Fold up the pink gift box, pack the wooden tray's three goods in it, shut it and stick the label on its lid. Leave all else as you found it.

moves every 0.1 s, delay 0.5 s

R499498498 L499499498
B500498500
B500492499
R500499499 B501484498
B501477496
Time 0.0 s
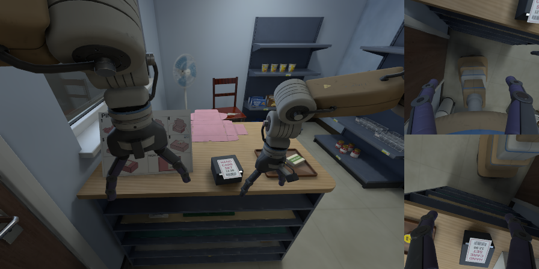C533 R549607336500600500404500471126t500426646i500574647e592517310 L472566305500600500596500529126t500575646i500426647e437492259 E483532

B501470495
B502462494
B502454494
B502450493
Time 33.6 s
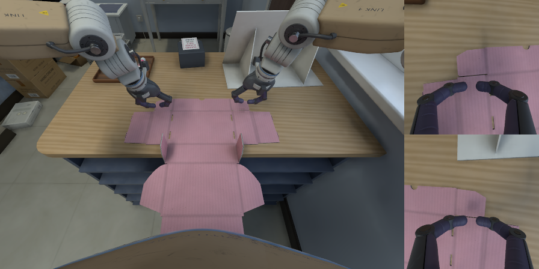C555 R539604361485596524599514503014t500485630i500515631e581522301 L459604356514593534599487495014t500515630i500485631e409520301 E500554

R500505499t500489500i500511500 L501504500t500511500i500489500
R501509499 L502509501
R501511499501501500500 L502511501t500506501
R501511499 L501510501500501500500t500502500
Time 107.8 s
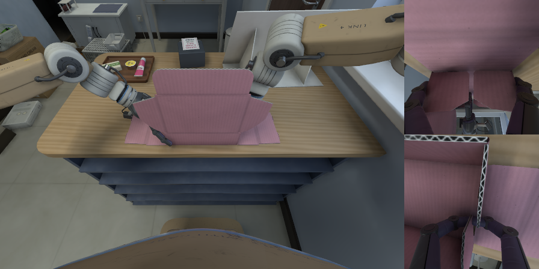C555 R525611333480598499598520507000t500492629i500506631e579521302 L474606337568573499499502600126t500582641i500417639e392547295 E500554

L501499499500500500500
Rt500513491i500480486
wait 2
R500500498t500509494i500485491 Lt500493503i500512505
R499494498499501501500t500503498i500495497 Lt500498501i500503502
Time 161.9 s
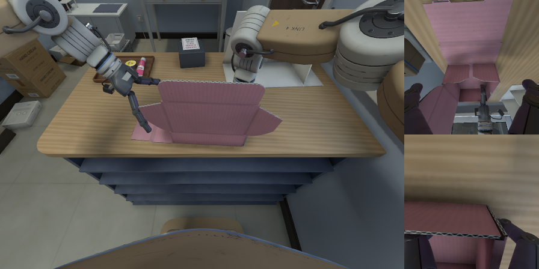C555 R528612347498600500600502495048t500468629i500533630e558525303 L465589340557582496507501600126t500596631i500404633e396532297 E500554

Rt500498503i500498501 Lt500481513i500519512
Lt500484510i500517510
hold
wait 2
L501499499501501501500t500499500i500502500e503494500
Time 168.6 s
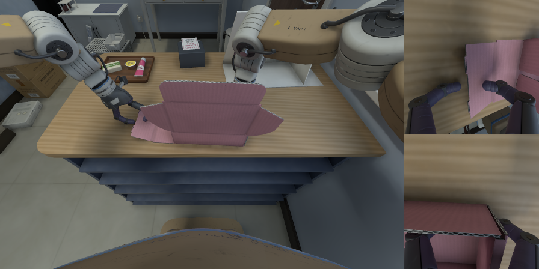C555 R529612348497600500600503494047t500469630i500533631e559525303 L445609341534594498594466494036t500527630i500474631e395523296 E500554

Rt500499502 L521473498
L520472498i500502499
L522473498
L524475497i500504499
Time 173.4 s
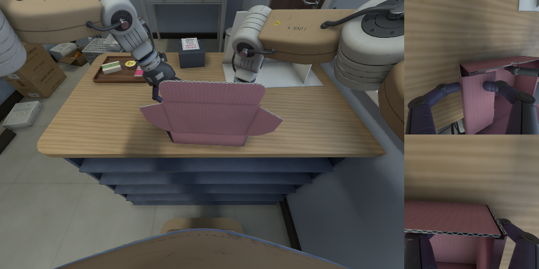C555 R528612348497600500600503494047t500469630i500532631e558525303 L480596351538593498592462494037t500527630i500474631e425520304 E500554

L499503498500500505500t500495500
L500506498500500509500t500498500
L500509498501500510500t500499499i500507498
L499511498501500511500
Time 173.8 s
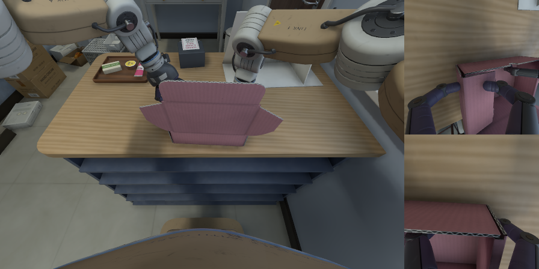C555 R528612348497600500600503494047t500469630i500532631e559526303 L481597351538593498592462494038t500527630i500473631e427520304 E500554

Ri500493498 L497512498501500511500t500499499
L497512499501500510500t500497500
Rt500501502 L497512499500500509500t500497500i500501500
L497511498500500508500t500497500i500502500
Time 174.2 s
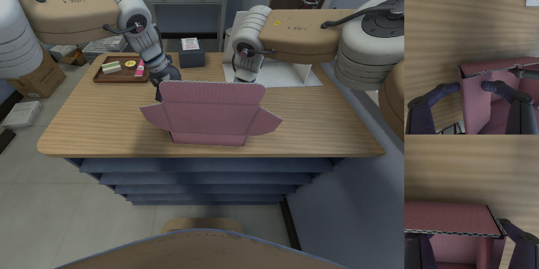C555 R528612348497600500600503494047t500469630i500532631e559525303 L481599351530595498595470494034t500524630i500473631e432520303 E500554

L496510498501500506500i500503500
L496507498501500505500t500497500i500504500
L497503498i500504499
Lt500495499i500505499
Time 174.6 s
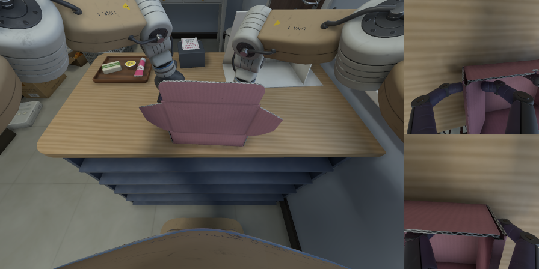C555 R528612348497600500600503494047t500469630i500532631e558525303 L480604352516599499599484494027t500523629i500479629e442521303 E500554

Lt500495499i500505499
Lt500494498i500506498
R500499498500500500500 L499499498t500493498i500506498
Lt500492497i500507497
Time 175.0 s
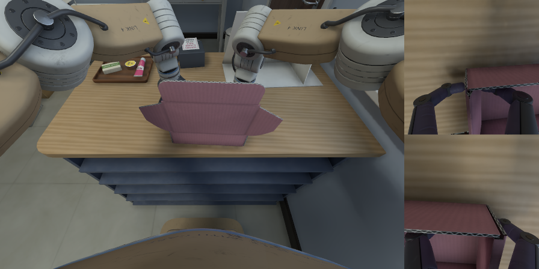C555 R528612348497600500600503494047t500469630i500532631e558525303 L479608352507600499600493493023t500521629i500482629e449525301 E500554

Li500508497
Ri500494498 Lt500492497i500510496
Lt500492496i500511495
Ri500495498 Lt500491496i500512495
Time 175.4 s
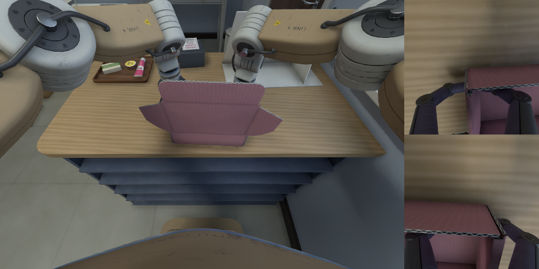C555 R528612348497600500600503494047t500469630i500532631e558525303 L479608352507600499600493493019t500520629i500485629e450525301 E500554

Lt500491495i500513494
hold
Rt500500501 Lt500490494i500515493
L499499497
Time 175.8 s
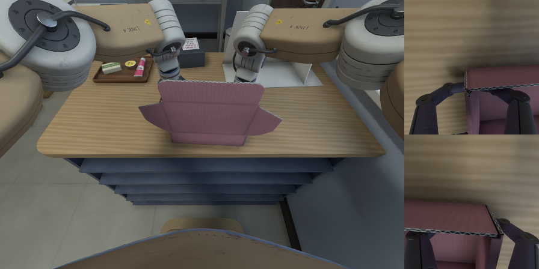C555 R528612348496600500600504494046t500469631i500531631e559525303 L479608352507600499600493494017t500518630i500484629e450525301 E500554

R499503497500500498500i500496498 L498500495i500516492
R499505497500500497500 L497500495t500489493i500516492
Rt500499502 L498499496500500499500
L499498497500500498500t500487492i500517491
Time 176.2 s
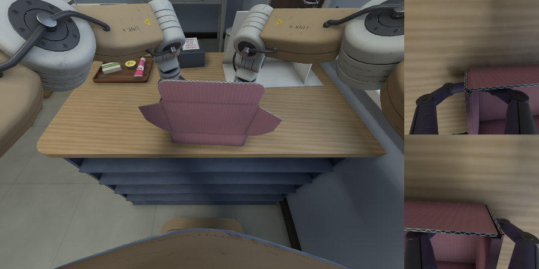C555 R528612348496600500600504494046t500469631i500531631e559525303 L479608352507600499600493494016t500517630i500484629e450525301 E500554

hold
L499498497t500486491i500519490
hold
Lt500484490i500521489
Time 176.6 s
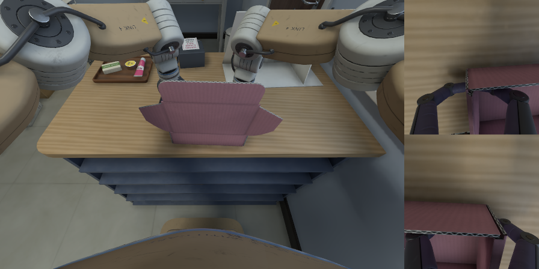C555 R528612348498600500600502495046t500470629i500532630e558526303 L478608351507600500600493494014t500517630i500486629e449524301 E500554

Rt500498503
Lt500484488i500521487
hold
Lt500484488i500522486
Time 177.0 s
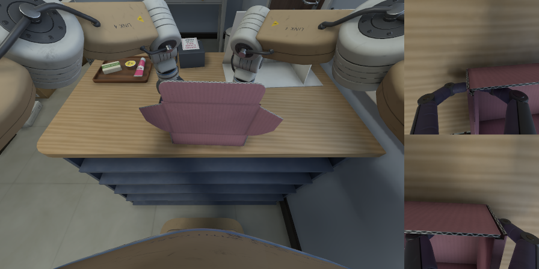C555 R528612348498600500600502495046t500470629i500532630e558526303 L478608351508600500599492494013t500516630i500486629e447524302 E500554

L499499497505500500500t500485489i500520489
Ri500494499 L498500497512500502500t500488491i500516491
L498500498517500503500t500490492i500513493
L499501498520500503500t500491493i500511495
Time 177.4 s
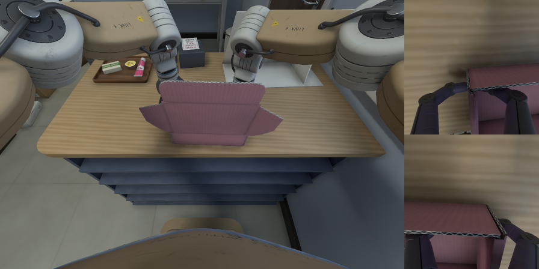C555 R528612348498600500600502495046t500470629i500532630e558526303 L478608351508600500599492494011t500515631i500487629e447524302 E500554

Ri500495499 L499502499520499503500t500492495i500510496
Rt500498502 L499503499519499502500t500493496i500509497
L499504500519500501500t500494497i500508497
L499504500519500499500
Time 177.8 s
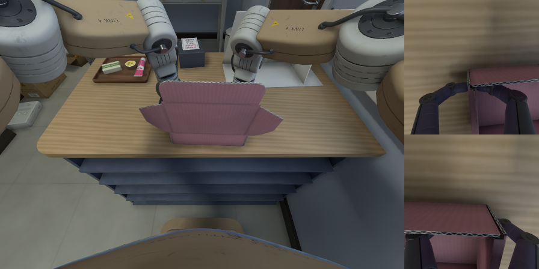C555 R528612348498600500600502495046t500470629i500532630e558526303 L477608351506599511600495493009t500514630i500488629e441522303 E500554

Rt500498503 L498505499519500499500t500495498
L498507499519500499500i500507497
L499509499513500499500i500508497
Rt500499503 L499511499506500500500
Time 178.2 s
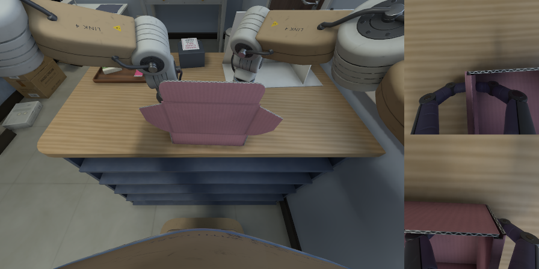C555 R528612348498600500600502495046t500469629i500532630e557526303 L477608352503592539600500494009t500513628i500488629e433519304 E500554

L499512499t500496499
L500514499i500507497
Ri500496500 L500515499
L500514499
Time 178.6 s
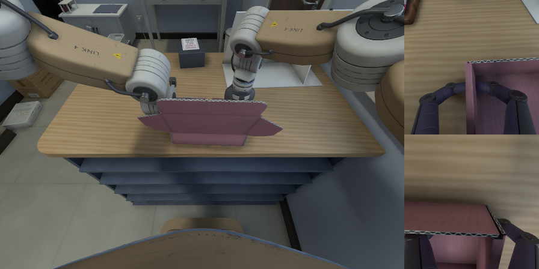C555 R528612348498600500600502495046t500469629i500531630e557526303 L477609353504578562600500494009t500513628i500488629e431521304 E500554

hold
hold
Ri500497499 L500513500
hold
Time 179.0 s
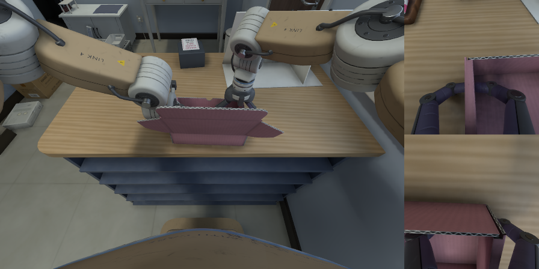C555 R528612348498600501600502495046t500469629i500532630e557526303 L477611353504578563600500494006t500511627i500489629e432523305 E500554

hold
hold
R500502497 L500511500t500499500i500503499
R500501497 L499508500t500501500i500501500
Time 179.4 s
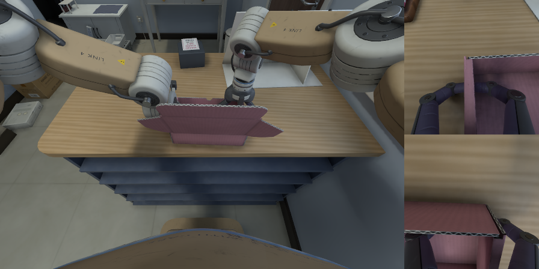C555 R528612348498600501600502495046t500469629i500532631e557526304 L477611353504579561600500494006t500511627i500488629e432523305 E500554

R500500497 L499505500t500503500i500498500
R500497497 L499501499503500500500t500505500i500496500
R501491495 L499493495497500500500t500511502i500490501
R502483491 L499483491490500501500i500489501
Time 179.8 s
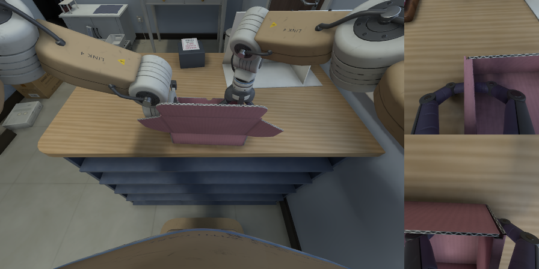C555 R528612349498600501600502494046t500469629i500532631e557526304 L477611353504579561600500494006t500511627i500488629e432523305 E500554

R505473485i500499499 L499476487485500501500t500507502i500493501
R507467480500500499500t500500499i500502501e516471495 L500476486483499501500
R509465479500499498500t500500498i500503501e515468492 L500477486483499501500
R511465480e514471491 L499478487482500501500t500501500
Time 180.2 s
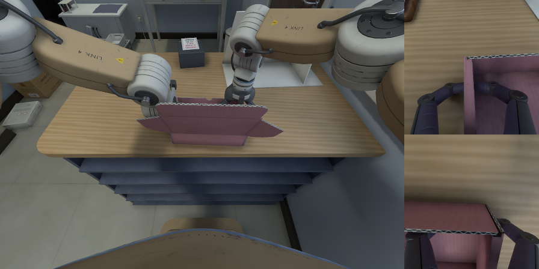C555 R528611347498600500600502494046t500468631i500531631e557525303 L477611352504580560600500494012t500514628i500486629e432522304 E500554

R517467483e518474490 L498477487481500501500
R525472488e520476489 L496477488482499501500
R532478492e522479489 L489474490482499501500e511484493
R536483496 L479473494484499500500e509482493
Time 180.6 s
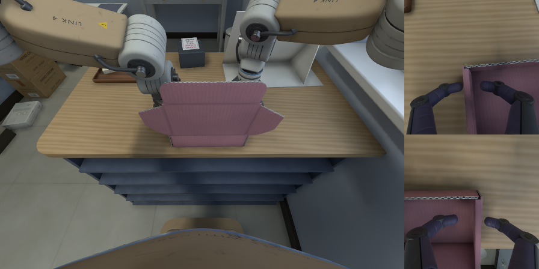C555 R530600342499600501600501495046t500468632i500530630e564516301 L477602346502591541600500495029t500523630i500477630e430515302 E500554

R537486498 L467475501490500500500
R538486499 L457479508497500500500
R538486499 L451482511501500500500
R538486499 L450484512503500500500
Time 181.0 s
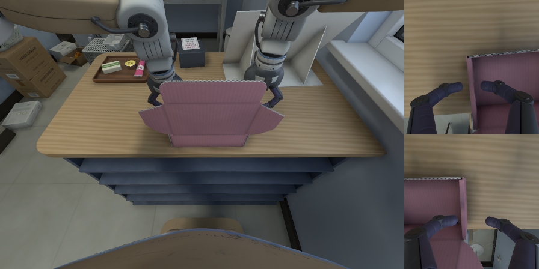C555 R539587336500600501600500495047t500468630i500532631e573503296 L475593341501599515600500495030t500524630i500477630e432509300 E500554

R538486499 L452485512503500500500
R538486500 L452484513503500501500
R538487500 L452484513503500501500
R536488499 L454484512504500500500
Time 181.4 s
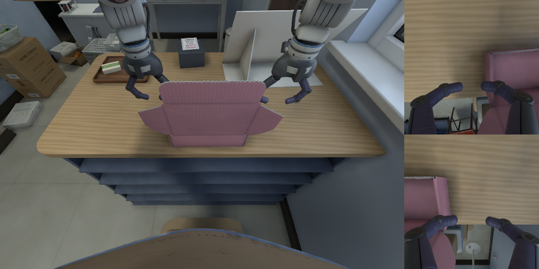C555 R555581335500600501600500495047t500468630i500532631e585498291 L460583343501600504600499495030t500524630i500477630e428502297 E500554

R523492499 L471490506
R507496498 L490496501
hold
hold
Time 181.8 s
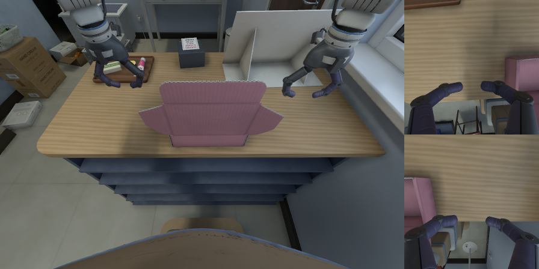C555 R571575336500600501600500495047t500468630i500532631e594496286 L440576349501600508600500495030t500524630i500477630e416499294 E500554

hold
hold
R499499498 L500500497
L499500497
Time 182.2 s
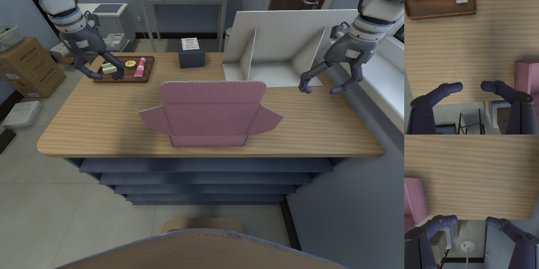C555 R579573336500600500600500495048t500468630i500532631e598494284 L430573352501599511600499495030t500524630i500477630e411497292 E500554

R499499498
hold
hold
Lt500500501i500499501
L500499498t500506506i500494506
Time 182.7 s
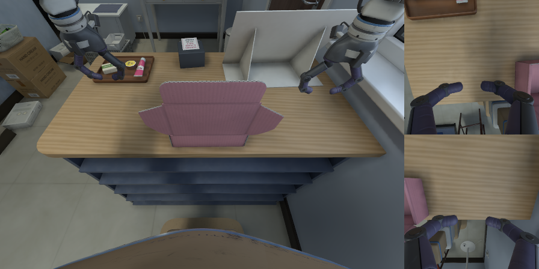C555 R579573335500600500600500495048t500468630i500532631e598494284 L430573352501599511600499495030t500524630i500477630e411497292 E500554

Lt500520515i500478515
Lt500534516i500461516
Lt500542510i500456510
hold
Lt500518499i500484499
hold
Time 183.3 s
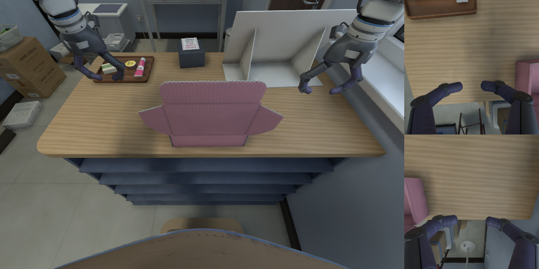C555 R579573335500600500600500495048t500468630i500532631e598494283 L430573352501599511600499495032t500525631i500476632e410497292 E500554

Lt500503499
hold
Rt500495505i500505505
Rt500483514i500518514
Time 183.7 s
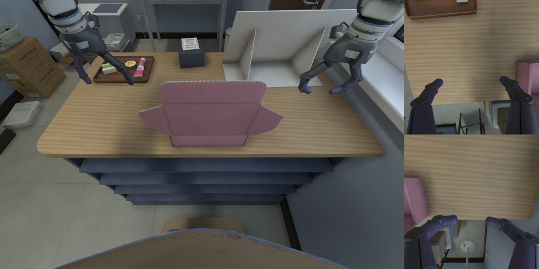C555 R579573335500600500600500495048t500468630i500532631e598494283 L430573352501599511600499495120t500568647i500431647e410497292 E500554

Rt500468516i500533516
Rt500467511i500536510
Rt500477503i500524503
Rt500487499i500511499
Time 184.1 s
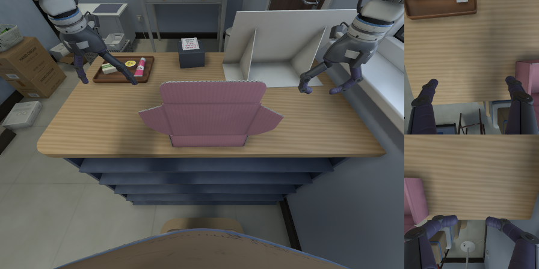C555 R579573335500600500600500495048t500468630i500532631e598494283 L430573352501599511600499495126t500574646i500426647e410497292 E500554

Ri500503500
hold
hold
hold
